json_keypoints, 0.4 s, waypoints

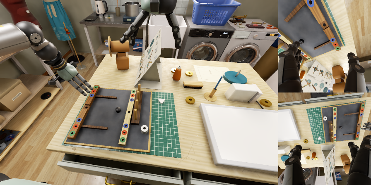R 527 20 505, 0 0 -100, 0 100 0, 126, tips 0 -76 145, 23 101 130, 0 74 147, -23 101 130. L 581 412 217, 22 -16 -96, 56 83 -1, 126, tips 0 76 145, 23 -74 147, 0 -74 147, -23 -74 147. Base. Head 8 46. Camera 135 15 673, 68 10 -72, 14 -99 0
{"right": {"points": [526.8, 20.2, 624.8, 526.6, -53.2, 505.0, 526.5, 92.9, 504.6], "thumb": [0.0, -75.5, 145.0], "index": [23.0, 101.4, 130.3], "middle": [0.0, 73.6, 146.7], "ring": [-23.0, 101.4, 130.3]}, "left": {"points": [555.2, 431.1, 332.8, 621.8, 472.7, 216.3, 540.4, 351.4, 218.1], "thumb": [0.0, 75.7, 144.9], "index": [23.0, -74.1, 146.5], "middle": [0.0, -74.1, 146.5], "ring": [-23.0, -74.1, 146.5]}, "base": [0.0, 0.0, 0.000], "head": [0.144, 0.803]}

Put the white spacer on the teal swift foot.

{"right": {"points": [526.2, 20.3, 624.9, 526.1, -49.7, 505.1, 526.0, 89.9, 504.8], "thumb": [0.0, -68.5, 145.0], "index": [23.0, 102.4, 129.3], "middle": [0.0, 66.6, 146.7], "ring": [-23.0, 102.4, 129.3]}, "left": {"points": [563.5, 428.6, 311.5, 615.8, 476.2, 191.8, 553.5, 350.6, 196.9], "thumb": [0.0, 68.7, 144.9], "index": [23.0, -67.1, 146.5], "middle": [0.0, -67.1, 146.5], "ring": [-23.0, -67.1, 146.5]}, "base": [0.2, 0.1, 0.000]}
